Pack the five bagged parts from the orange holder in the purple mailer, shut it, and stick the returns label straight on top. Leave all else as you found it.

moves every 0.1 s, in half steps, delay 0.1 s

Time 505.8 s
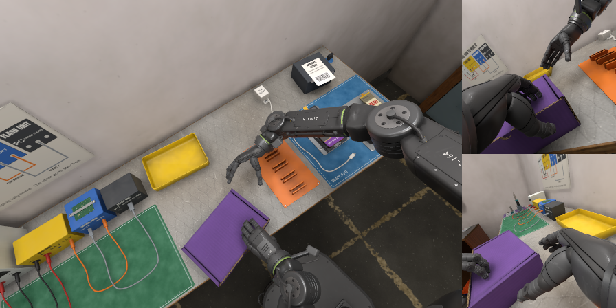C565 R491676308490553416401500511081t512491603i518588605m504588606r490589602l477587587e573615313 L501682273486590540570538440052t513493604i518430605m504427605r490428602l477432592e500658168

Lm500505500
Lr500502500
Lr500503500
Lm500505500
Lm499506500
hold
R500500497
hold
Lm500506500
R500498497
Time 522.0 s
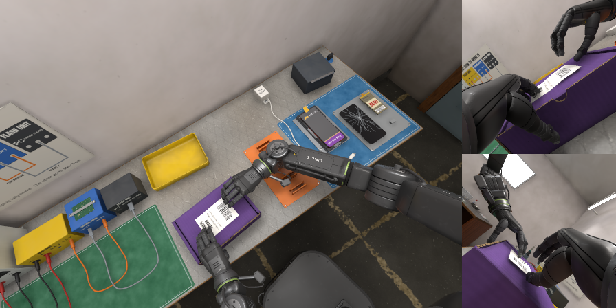C565 R483675293436562455458423453025t512517604i518555605m503556606r490556602l477557592e580644291 L468686265481585549552551432076t512504605i517417605m503415605r490416602l477416588e473644155

R576516552502506482500
R566534542502506479500 Lm500512501
R546554525500506480500t500501500
R527564507500504483500 L501506499
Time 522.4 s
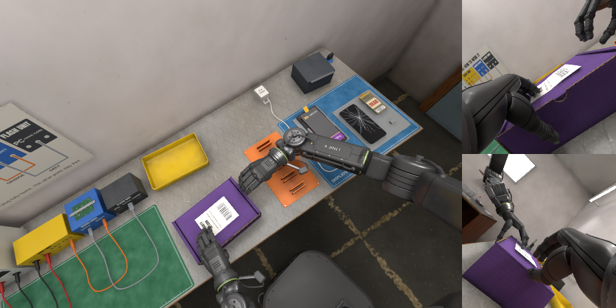C565 R496677302442569457448428454020t513522604i518555605m503556606r490556602l477557592e591642296 L468686265481585549552551432076t512504605i517417605m503415605r490416602l477416588e473644155

R506554494502504490500 L511504506m500513501
R492538486501502493500 L524504516
R490518487 L536502523
R496506493501500499500 L541504527
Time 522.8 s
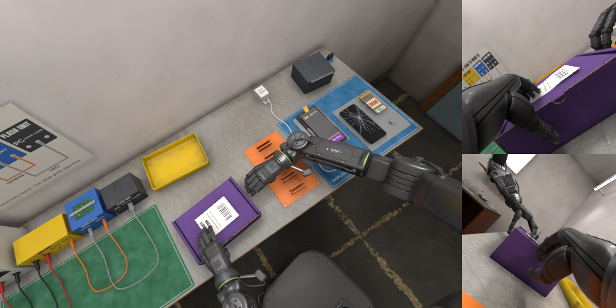C565 R499687302446574459442432455020t513523604i518555605m503556606r490556602l477557592e590643295 L470685266481585549552551432075t512504605i517417605m502416605r490416602l477416588e474645156

L543504530m502512501
L545506532
L545506532
R500500500 L545506532e518516538
